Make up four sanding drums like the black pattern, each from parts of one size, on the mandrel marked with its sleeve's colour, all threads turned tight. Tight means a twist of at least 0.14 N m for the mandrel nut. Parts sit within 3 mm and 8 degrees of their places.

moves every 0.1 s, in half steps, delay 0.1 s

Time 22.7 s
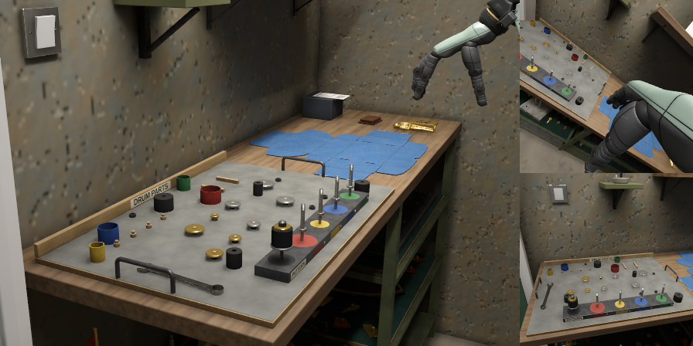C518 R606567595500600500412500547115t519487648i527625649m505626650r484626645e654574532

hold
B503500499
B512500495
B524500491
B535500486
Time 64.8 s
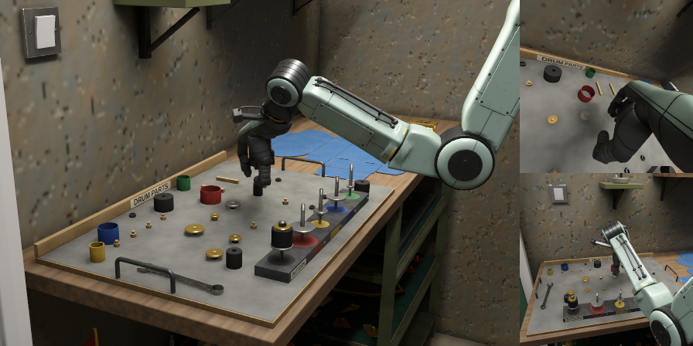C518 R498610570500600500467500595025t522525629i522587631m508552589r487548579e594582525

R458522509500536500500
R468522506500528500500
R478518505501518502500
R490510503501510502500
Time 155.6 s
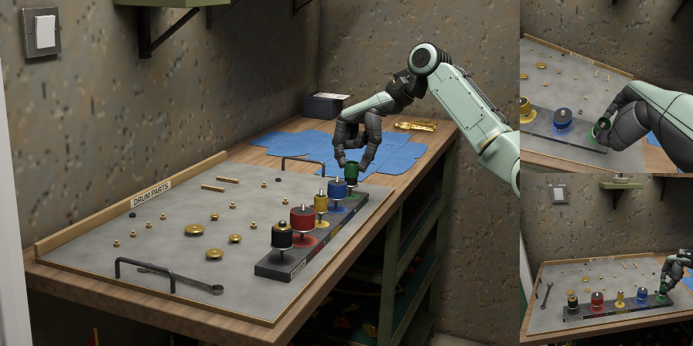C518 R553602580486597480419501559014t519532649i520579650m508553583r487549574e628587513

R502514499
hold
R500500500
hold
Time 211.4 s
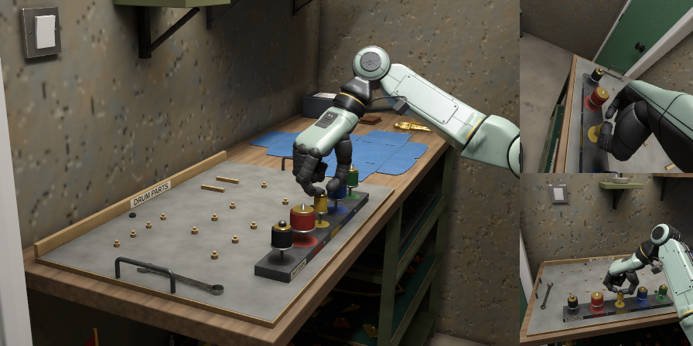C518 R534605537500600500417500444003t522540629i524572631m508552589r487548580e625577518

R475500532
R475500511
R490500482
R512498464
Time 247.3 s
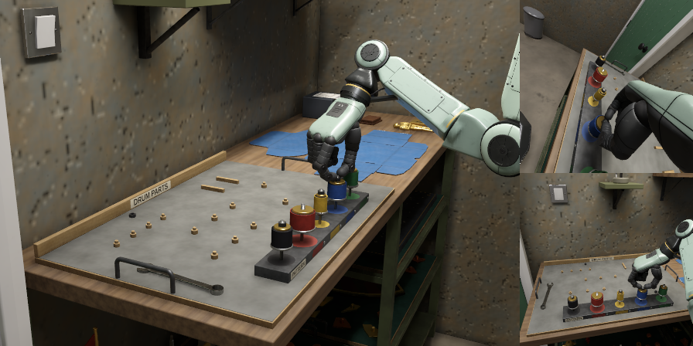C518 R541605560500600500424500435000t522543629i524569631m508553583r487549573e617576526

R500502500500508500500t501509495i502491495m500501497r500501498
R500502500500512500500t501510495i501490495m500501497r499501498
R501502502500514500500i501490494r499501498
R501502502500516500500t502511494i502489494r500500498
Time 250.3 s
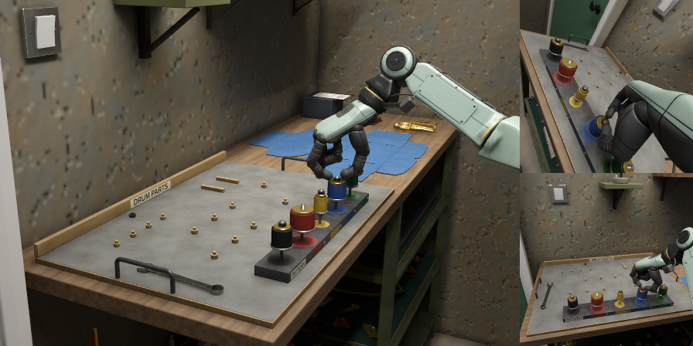C518 R542605561500600500400500492006t521539629i524574631m508554577r486551569e631577513

Rm500500507r500499506
Rm500500503r500498505
Rm500500503r500498504
hold
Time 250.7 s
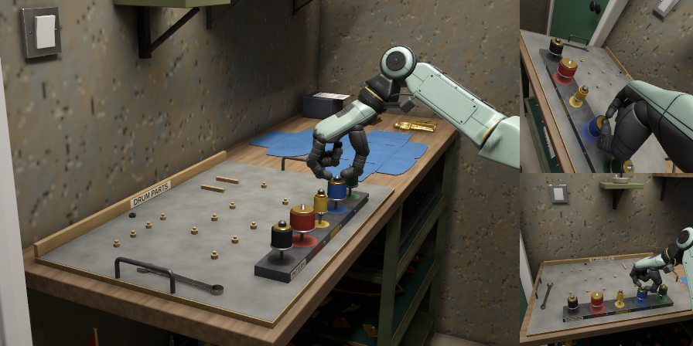C518 R542605561500600500400500492005t522539629i524574631m508554586r486549577e631577513

R500498503500498500500t501498500i500501500r500500501
R499486511500492500500t501496500i500503500m500499502
R497476521500484500500
R496480535500474500500
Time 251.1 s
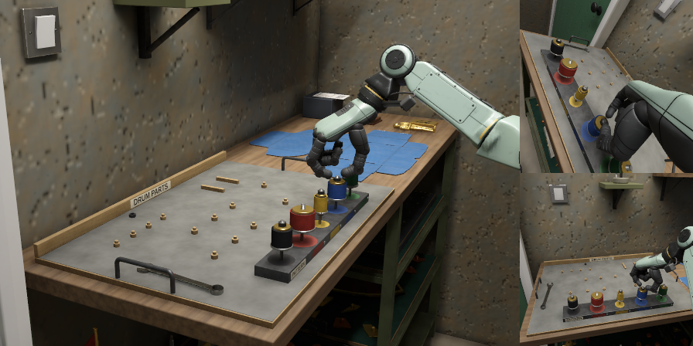C518 R542604562500600500401500489007t522537629i524575631m508554588r486548579e629577514

R495490546500466500500m500500501
R494498549499464498500
R494502549499464498500
R494506549500464500500
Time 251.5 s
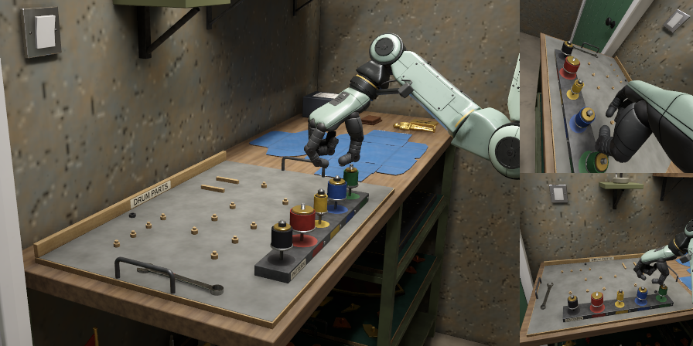C518 R541601571500600500406500466010t523535629i524577631m508553589r486549579e619576525

R496512548500464500500i500500499
R494520549502464499500
R493530548502464499500
R495546541500470500500
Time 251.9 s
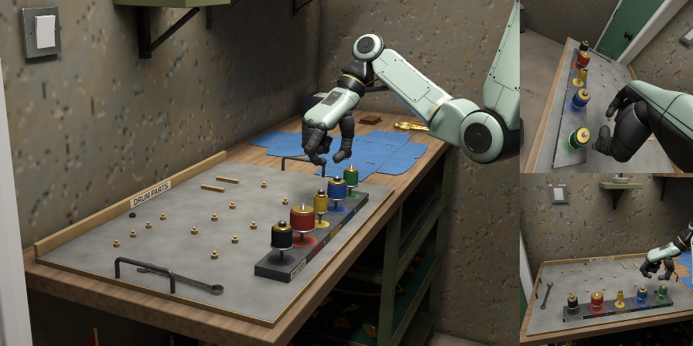C518 R540604582500600500420500441010t523535629i524577630m508553589r486549579e610573539

R496558532500476500500
R499550517502486499500
R500532506
R500518500
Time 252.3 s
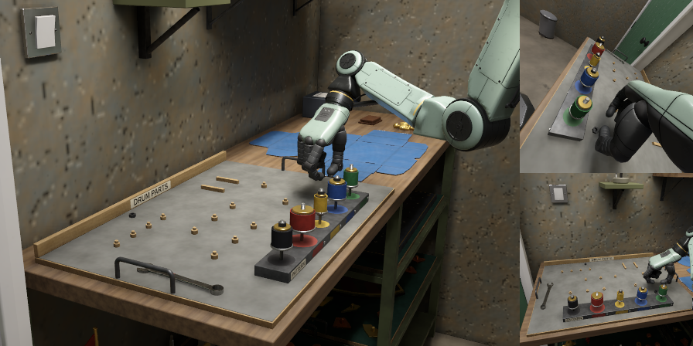C518 R539615589500600499432499427011t523535629i524577630m508553589r486549579e605571546

hold
R500502500
hold
hold
hold
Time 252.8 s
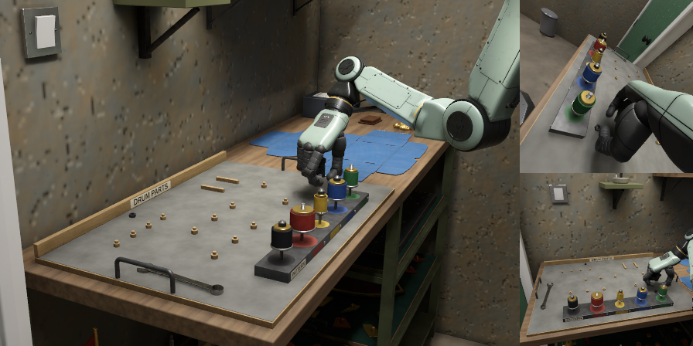C518 R539618589500600500432500427011t523535629i524577630m508553589r486549579e605571546

hold
R500512500
R500526500
R502532499
R500532500
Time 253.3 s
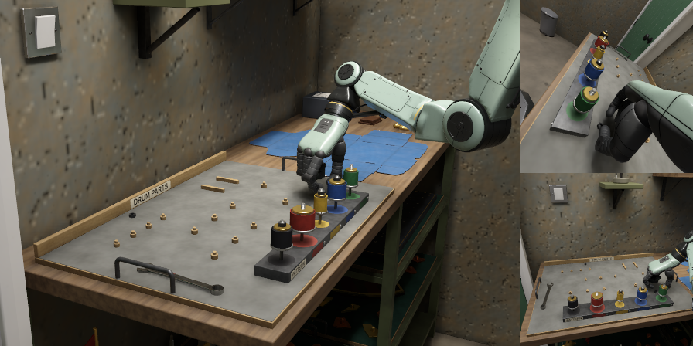C518 R539621589500600500432500427011t523535629i524577630m508553589r486549579e605571546

R500524500
R500516500
hold
R500502500
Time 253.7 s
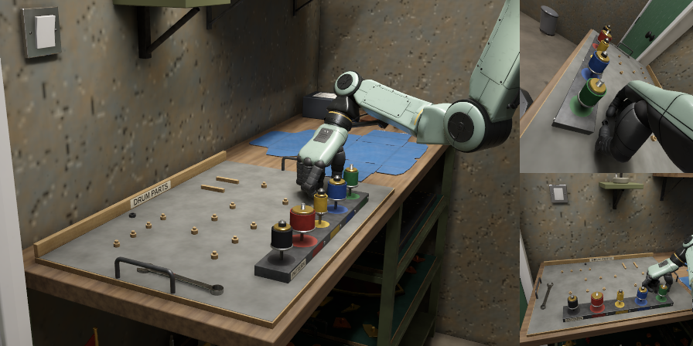C518 R539626589500600500432500427010t523535629i524577630m508553589r486549579e605571545

Rt500502499i500499500
Rt499505499i500495500
hold
Rt500503500i501495500
Ri500495500
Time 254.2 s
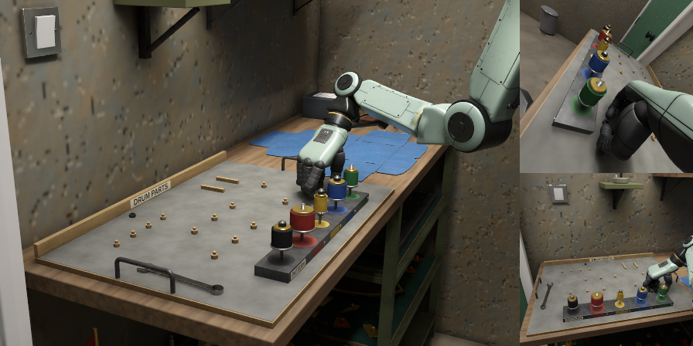C518 R539626589500600500432500427004t522539628i524573630m508553589r486549579e605571545

Rt500501500i500495500
Rt500502500i500495500
Rt500499500i500499500
Rt500501499i500499499m500500499
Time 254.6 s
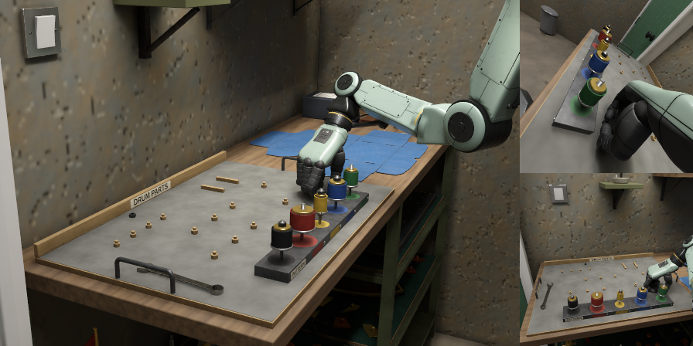C518 R539626589500600500432500427001t522540629i524568631m508553589r486549579e605571545

Rt501503498i501498498m500499496r500500496
hold
Rt501504499i501496499m500500496
Rt500503500m500500496r500500497
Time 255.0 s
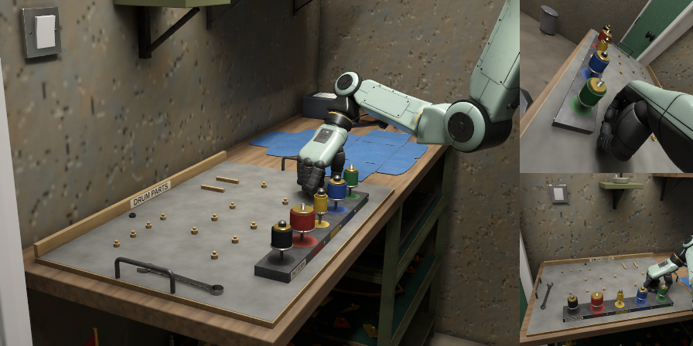C518 R539626589500600500432500427000t523541628i525568630m508552586r486549576e605571545

Rm500500496r500500497
Rm500500496r500501497
R500500500m500500496r500501497
R502486499
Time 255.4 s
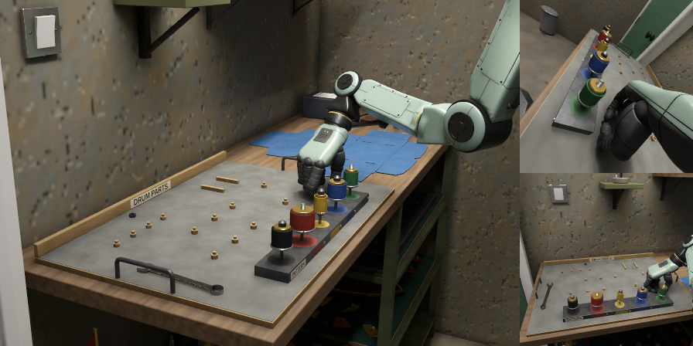C518 R539626589500600500432500427000t522541628i525567631m508552581r486549572e605571545

R503466497500504500500i500497498m500501498r500501498
R507442496500512500500t500505498i500496498r500501498
R514428491498522501500
R520432486498528501500
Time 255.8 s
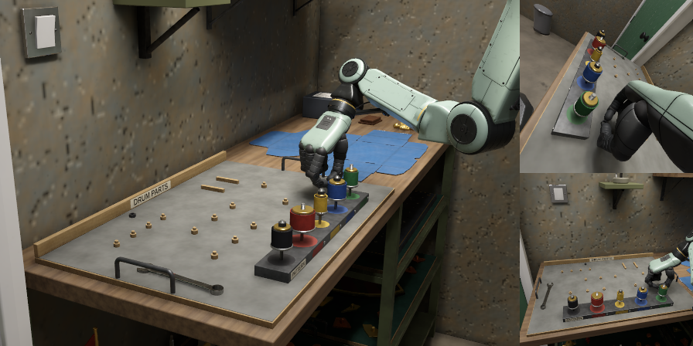C518 R540616588500600500427500432000t522541629i525567631m508553578r486551569e607572544

R523444483500532500500
R523454483500536500500
R524460485499536498500
R524466485499534498500
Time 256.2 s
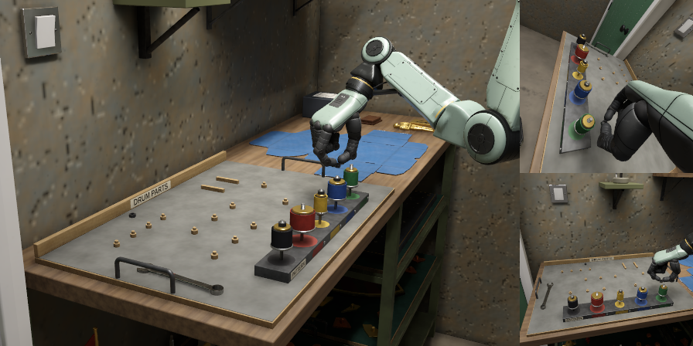C518 R545604585499600500412500452000t522541629i525567631m508553578r486551569e613574537

R524470485500534500500
R524480485500536500500
R521490485500532500500
R514506488500522500500
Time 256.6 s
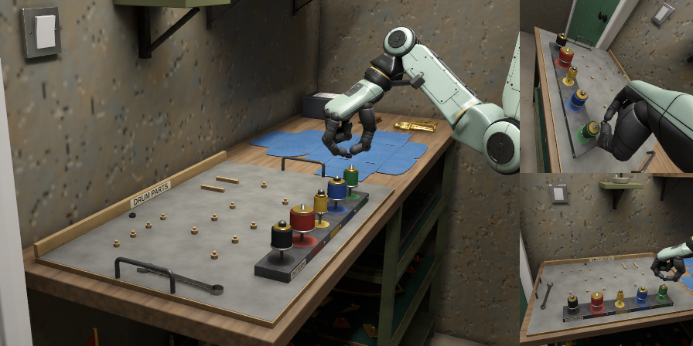C518 R550599582500600500403500478000t522541629i525567631m508553578r486551569e619576528

R506516495500510500500
R502516499
Rt501503499i500497499m500500501r500500501
R500502500500500500500m500500502r500499502
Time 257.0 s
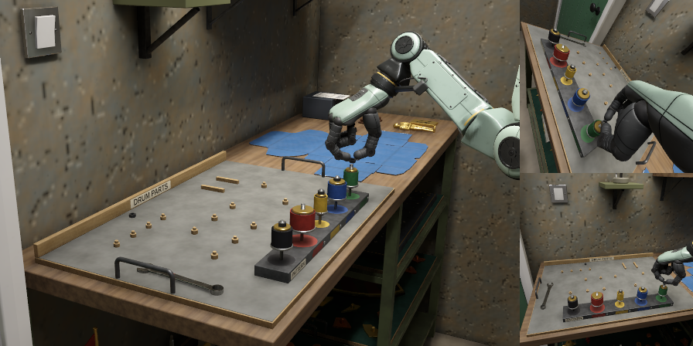C518 R552601580500600500401500485000t522541629i525567631m508553578r486551569e622577522

Rm500499503r500499503
hold
hold
hold
R498506501
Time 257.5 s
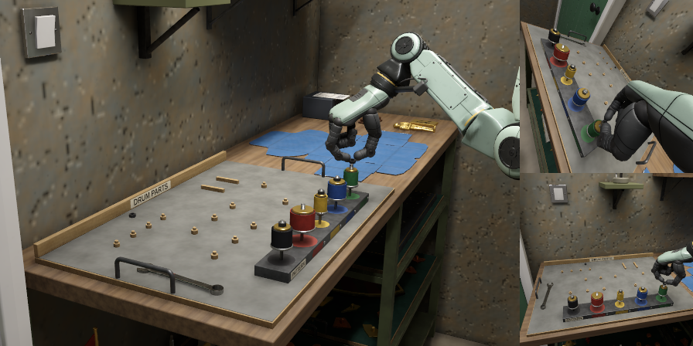C518 R552601580500600500401500485000t522541629i524567631m508552581r486550572e622577522

R498512501
R500514500
R500512500
hold
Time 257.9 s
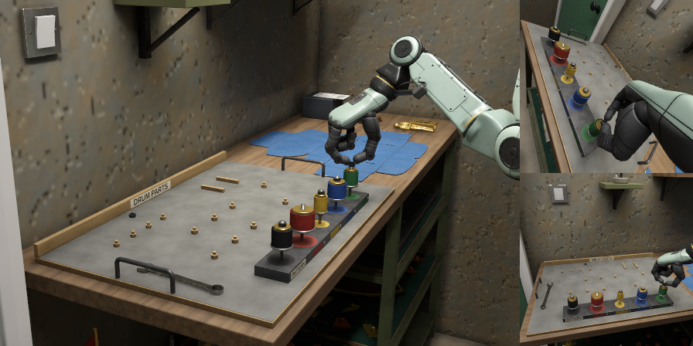C518 R551603581500600500401500485000t522541629i524567631m508552581r486550572e623577522

hold
Rt500502499i500498498m500500501r500500501
Rt500501500i500499500r500500501
Rt500499500i500501500m500500499r500500499
Rm500500499r500500499
Rt500498500i500501500
Rt500498500i500502500
Rt500498500i499503500
Rt500499500i499504500m500500504r500499504
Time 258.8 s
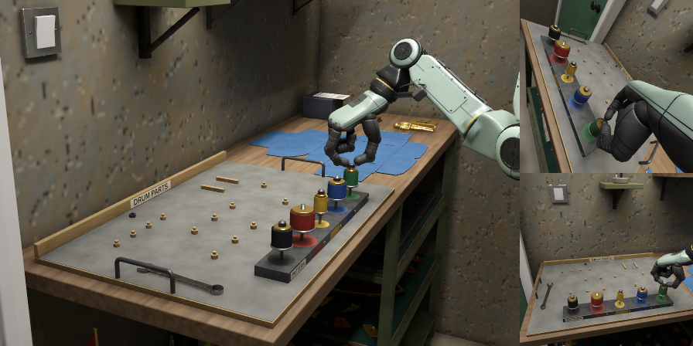C518 R551604581500600500401500485002t522539629i524569631m508552581r486550572e623577521

Rt500501500m500500506r500499506
Rt500502500m499500507r500499506
R500502497i500500499m499499504
R504506486m500500503r500500502
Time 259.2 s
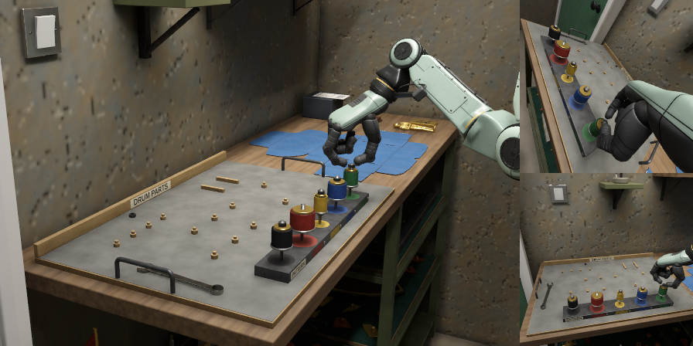C518 R551604581500600500401500485003t522540629i524573631m508552587r486548578e623577521

R509508479
R511504485t500501500m500501501
R510500499
R504500523
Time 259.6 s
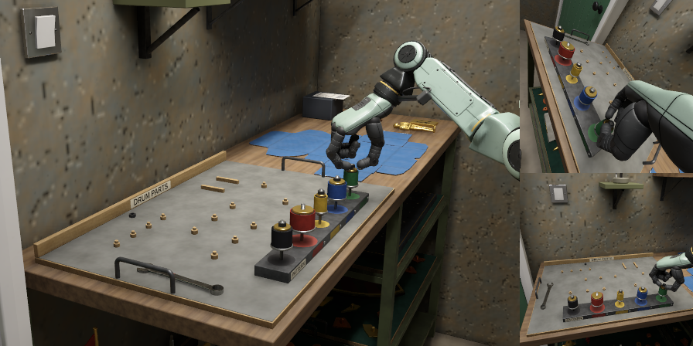C518 R553605578499600500401500485002t522540629i524572630m508552589r486548579e625577518

R495502541
R484500534i500499500
R481500508
R491498477
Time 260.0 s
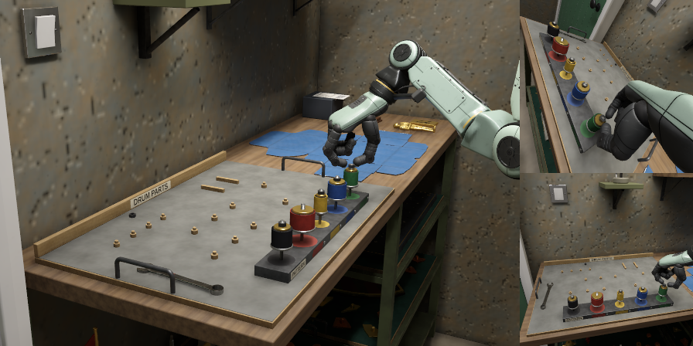C518 R551605583500600500401500485002t522541629i524573631m508552589r486548579e622577523

R504500458
R514500467
R519502492t502503499
R511500525
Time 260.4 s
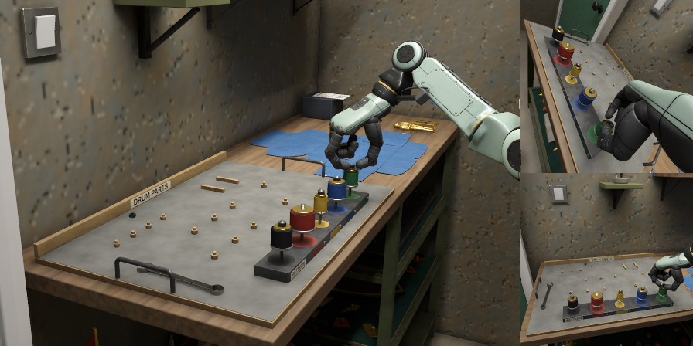C518 R553605577500600500401500485003t522540629i524572631m508552589r486548579e624577519

R496500542
R485500531
R481502506
R489498475
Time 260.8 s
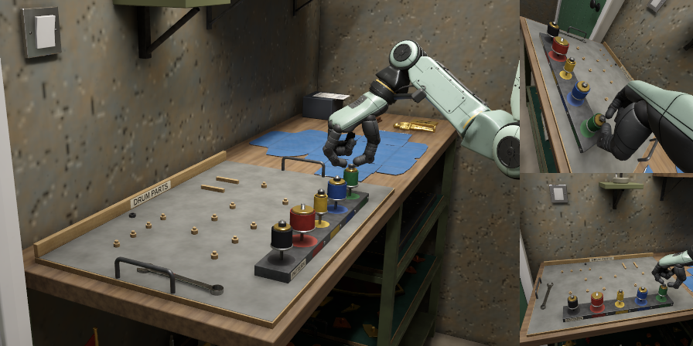C518 R551605583500600500401500485002t522541629i524573631m508552589r486548579e622577523

R504498458
R515500469t502501500
R518502493
R509500523
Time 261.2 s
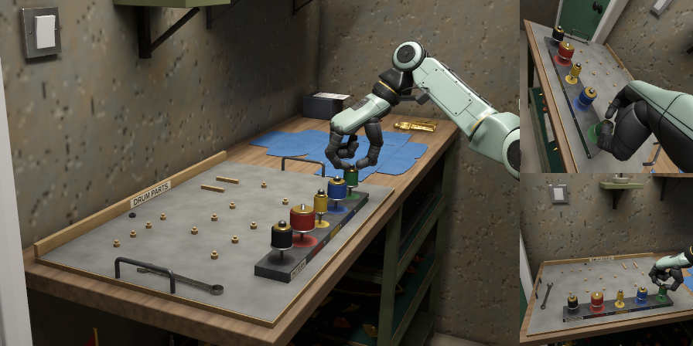C518 R553605577500600500401500485003t522540629i524572631m508552589r486548579e625577519

R496500542
R486500536
R481502506i500498499
R489500475
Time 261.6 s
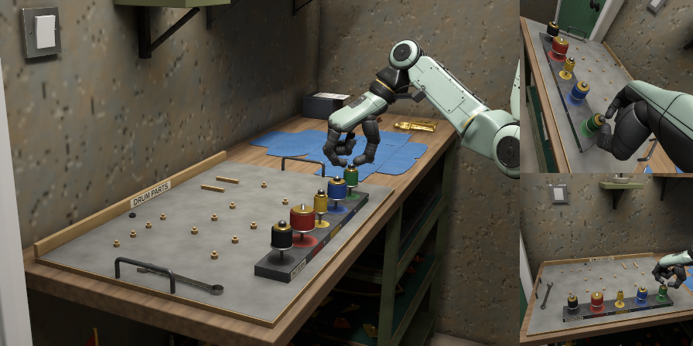C518 R551605584500600500401500485003t522541629i524573631m508552589r486548579e622577523

R504498458
R516500466
R519502492
R511500525
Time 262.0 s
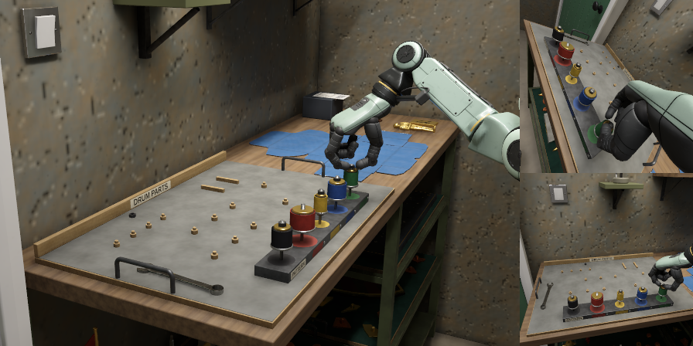C518 R553605577500600500401500485003t522540629i524572630m508552589r486548579e625577519

R496500542
R486500536
R481502506
R489500475
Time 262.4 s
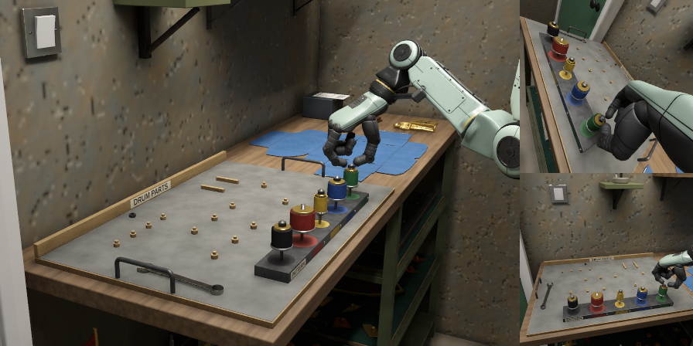C518 R551605584500600500401500485002t522541629i524572630m508552589r486548579e622577523

R504498458
R514498467
R519502492
R511500525
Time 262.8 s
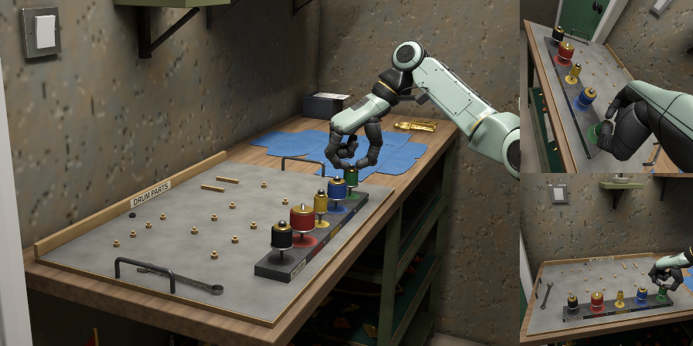C518 R553605577500600500401500485003t522540629i524572630m508552589r486548579e624577519

R496500542
R486500536
R481502506
R489498475
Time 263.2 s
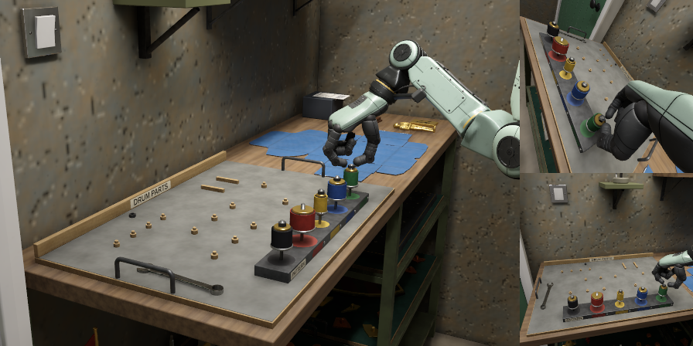C518 R551605584500600500401500485002t522541629i524572630m508552589r486548579e622577523

R504498458
R516500466
R521502488
hold
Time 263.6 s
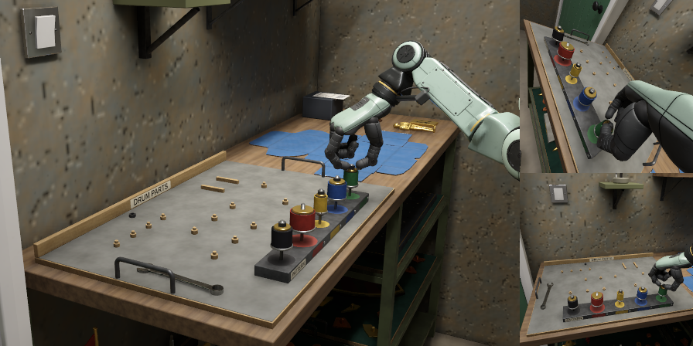C518 R553605577500600500401500485003t522540629i524572630m508552589r486548579e625577519

R504500502
R501500502
hold
R500500503
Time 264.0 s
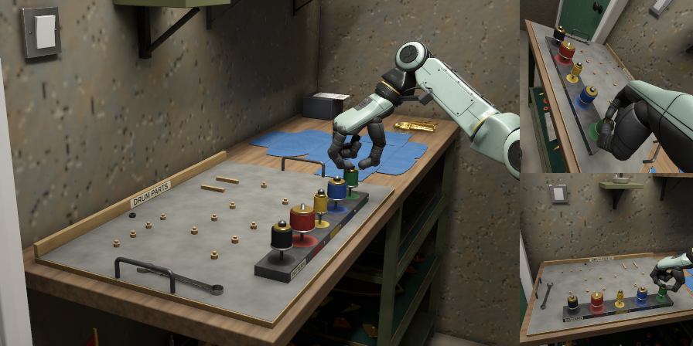C518 R554605578499600500401500485002t522541629i524572630m508552589r486548579e625577518

R497500524
R492500541
R484500537
R481502508i500498500
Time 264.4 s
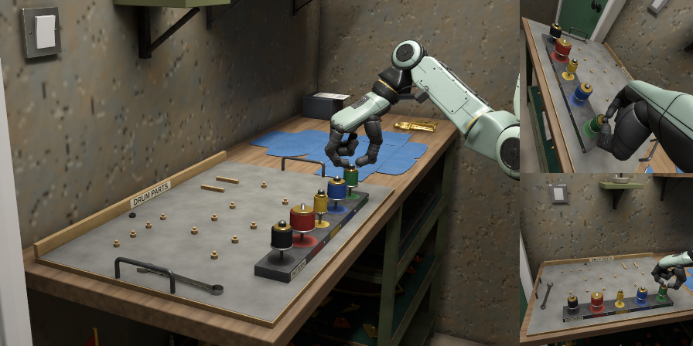C518 R552605583500600500401500485003t522541629i524573631m508552589r486548579e623577522

R489498475
R504498455
R516500466
R519500492
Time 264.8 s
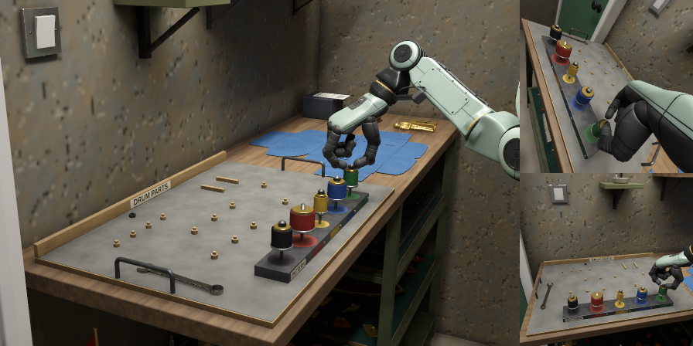C518 R552605578500600500401500485004t521539629i524572631m508552589r486548579e624577520

R509500526
R498502544
R486500536
R481500506
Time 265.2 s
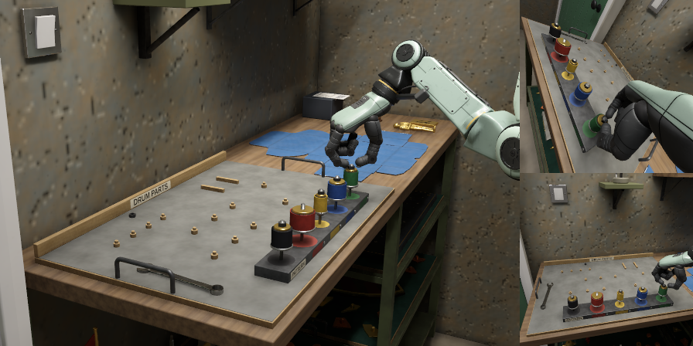C518 R552605583499600500401500485003t522541629i524573631m508552589r486548579e623577521

R489500475
R504500458
R514500467
R519500492t502503499
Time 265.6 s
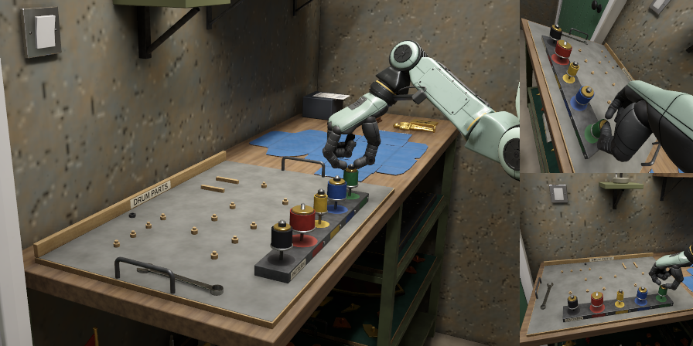C518 R552605578500600500401500485004t521539629i524572631m508552589r486548579e624577520

R511500525
R496500542
R486500536t500499500
R482502507
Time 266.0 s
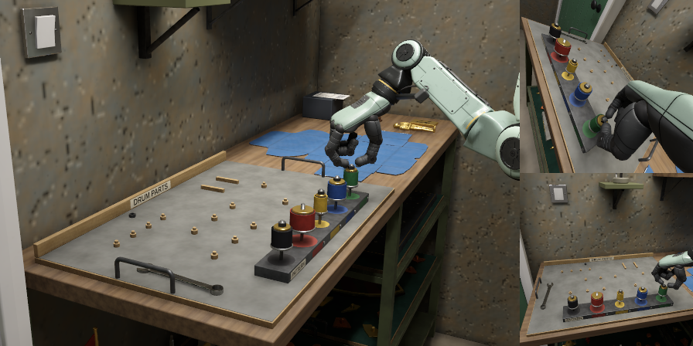C518 R552605583499600500401500485002t522541629i524573631m508552589r486548579e623577522

R489500475
R502498456
R516500466t502502500
R520502493
